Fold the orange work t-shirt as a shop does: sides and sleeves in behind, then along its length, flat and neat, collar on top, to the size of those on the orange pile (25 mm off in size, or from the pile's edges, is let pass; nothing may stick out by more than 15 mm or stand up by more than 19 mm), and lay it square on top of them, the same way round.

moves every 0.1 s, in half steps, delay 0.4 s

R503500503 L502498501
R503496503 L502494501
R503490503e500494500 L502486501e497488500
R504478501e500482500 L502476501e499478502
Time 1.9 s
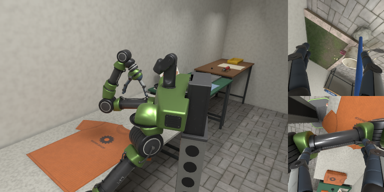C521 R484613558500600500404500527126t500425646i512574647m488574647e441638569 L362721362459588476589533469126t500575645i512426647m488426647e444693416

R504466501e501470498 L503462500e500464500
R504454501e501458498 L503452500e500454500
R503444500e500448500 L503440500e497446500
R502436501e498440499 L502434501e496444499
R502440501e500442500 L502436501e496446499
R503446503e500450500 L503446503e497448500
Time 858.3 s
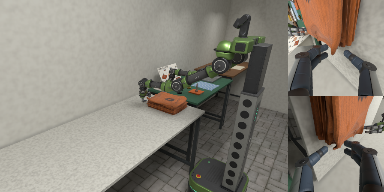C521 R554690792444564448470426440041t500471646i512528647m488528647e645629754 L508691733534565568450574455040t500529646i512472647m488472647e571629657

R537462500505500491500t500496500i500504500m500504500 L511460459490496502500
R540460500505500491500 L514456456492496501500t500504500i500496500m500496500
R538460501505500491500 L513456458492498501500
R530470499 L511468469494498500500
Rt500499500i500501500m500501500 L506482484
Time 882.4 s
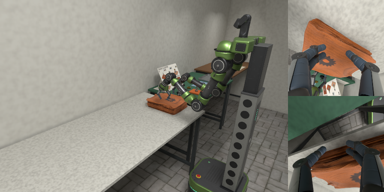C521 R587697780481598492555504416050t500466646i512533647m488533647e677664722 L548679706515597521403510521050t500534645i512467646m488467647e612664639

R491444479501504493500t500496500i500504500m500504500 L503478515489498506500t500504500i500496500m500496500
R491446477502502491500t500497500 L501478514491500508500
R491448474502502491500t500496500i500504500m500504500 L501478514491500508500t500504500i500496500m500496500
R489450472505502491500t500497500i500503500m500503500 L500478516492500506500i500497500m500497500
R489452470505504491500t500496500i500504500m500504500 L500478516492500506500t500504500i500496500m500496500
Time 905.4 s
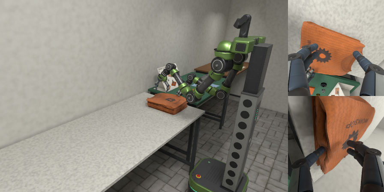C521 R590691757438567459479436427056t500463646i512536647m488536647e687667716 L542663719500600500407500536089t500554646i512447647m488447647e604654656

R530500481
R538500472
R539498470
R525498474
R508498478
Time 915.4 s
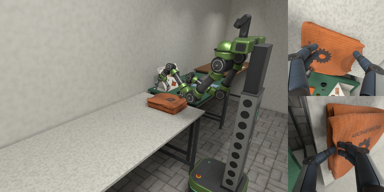C521 R597695757453582468460448424001t500492642i512510645m488510644e685667716 L542663719500600500407500536089t500554646i512447647m488447647e604654656

R504492501472492520500i500505500
R504492501475492520500t500494500i500506500m500506500
R504492501477494517500
R508494507484496513500
R512496513491498508500
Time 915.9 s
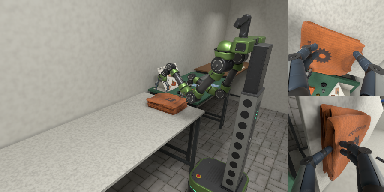C521 R598694757445565448474428436020t500481645i512518647m488518647e687667719 L542663719500600500407500536089t500554646i512447647m488447647e604654656

R515498516
R515498516
R509498511
R506498505
hold
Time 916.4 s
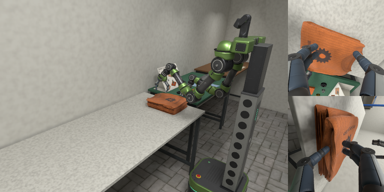C521 R599693758440550437485417447032t500475645i512524647m488524647e687666721 L542663719500600500407500536089t500554646i512447647m488447647e604654656

hold
hold
R483498514
R464498527
R449498538
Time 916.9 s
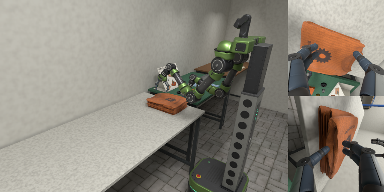C521 R601693761440550437486416447032t500475645i512524647m488524647e688666722 L542663719500600500407500536089t500554646i512447647m488447647e604654656

R446500535498500499500
R457500519
R470498498500500500500
R482498484
R486496480503500500500t500503500i500497500m500497500
R490500484511502494500t500506499i500495499m500496499
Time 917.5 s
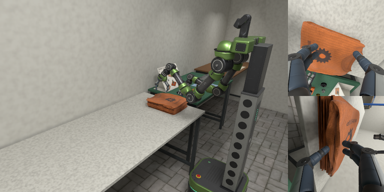C521 R593693766440549437486416448032t500475645i512524647m488524647e682664728 L542663719500600500407500536089t500554646i512447647m488447647e604654656

R494502492518506489500t500503500i500497500m500497500
R497504495523508483500t500505499i500496499m500496499
R498504496527508481500t500513495i500490497m500489497
R498504496528508480500t500502500i500499500m500498500
R498504496530508478500t500510497i500491498m500492498
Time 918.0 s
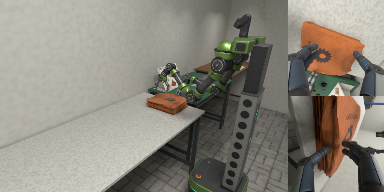C521 R589693765441551437485417447028t500477645i512522647m488522646e679663729 L542662719500600500407500536089t500554646i512447647m488447647e604654656

R498502496530508478500t500519491i500483494m500484494
R498502496530508478500t500527485i500477490m500478490
R498502496531508479500t500520489m500483493
R498502496528508480500t500517492i500485494m500486495
R498500496520506486500t500514493i500487495m500489496
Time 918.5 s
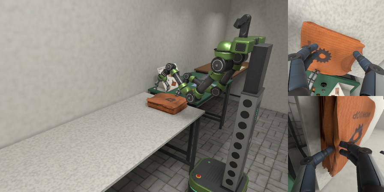C521 R588694764446569452471431433012t500486643i512515645m488515645e678663725 L542663719500600500407500536089t500554646i512447647m488447647e604654656

Rt500511495i500490497m500491497
R503500500495498503500t500507497i500493498m500495498
R504498501483494514500t500505498i500495498m500496499
R505498504475492520500t500502500i500497500m500499500
R504496501470492522500t500495502i500503501m500505501
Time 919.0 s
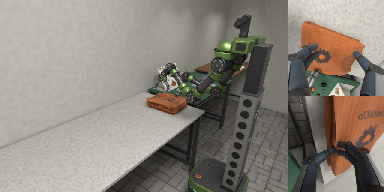C521 R587695764455584471458451423001t500491642i512511644m488509644e675663722 L542663719500600500407500536089t500554646i512447647m488447647e604654656

R504494501470492522500t500490503i500507502m500508502
R504494501470492522500t500490502i500508501m500508502
R504494501470492522500t500490502i500508501m500508502
R504492501472492520500t500495501m500505501
R504492501473492519500t500495500i500506500m500506500
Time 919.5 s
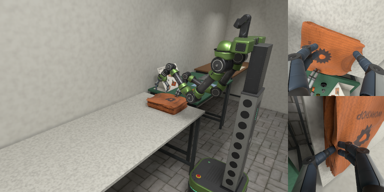C521 R588695764449575458466438429007t500488643i512512645m488512645e677663724 L542663719500600500407500536089t500554646i512447647m488447647e604654656

R504492501477494517500i500504500
R508494507484496513500
R512496513491498508500
R514496517
R515498516
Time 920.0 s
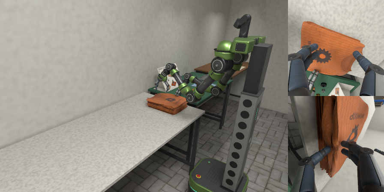C521 R588693764442558442480422441027t500477646i512521647m488521647e679663727 L542663719500600500407500536089t500554646i512447647m488447647e604654656

R511498512
hold
hold
hold
hold
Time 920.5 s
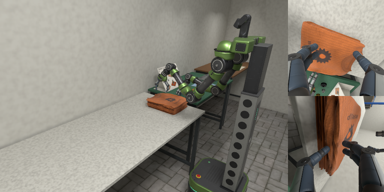C521 R591693767440550437485416447032t500475645i512524647m488524647e680662730 L542663719500600500407500536089t500554646i512447647m488447647e604654656

R503484497504500501500t500497500i500502500m500502500
R504468498507502501500t500495500i500504500m500504500
R505456497511502502500i500504500m500504500
R505452497513502500500t500497500i500504500m500504500
R505454497513502500500t500497500i500504500m500504500
R505454494513504500500t500496500i500504500m500504500
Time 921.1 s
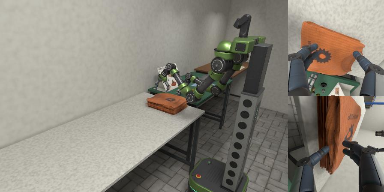C521 R591692768440550438485417446034t500474645i512525647m488525647e680662730 L542663719500600500407500536089t500554646i512447647m488447647e604654656

R507456492513504500500t500495500i500505500m500505500
R505458488513504500500
R506458484513502500500t500495500i500505500m500505500
R504458480511502502500
R504460474510502501500t500495500i500506500m500505500
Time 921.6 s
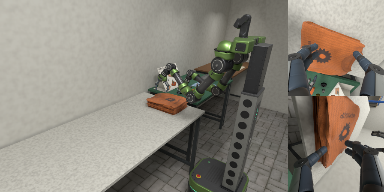C521 R592682768439556444485422439046t500468645i512531647m488531647e680663728 L542663719500600500407500536089t500554646i512447647m488447647e604654656

R503460469510504501500i500504500
R503462463511504499500t500494500i500506500m500506500
R501462459511504499500t500496500i500504500m500504500
R501462456513502500500t500494500i500506500m500506500
R501462453511502502500t500497500i500504500m500504500
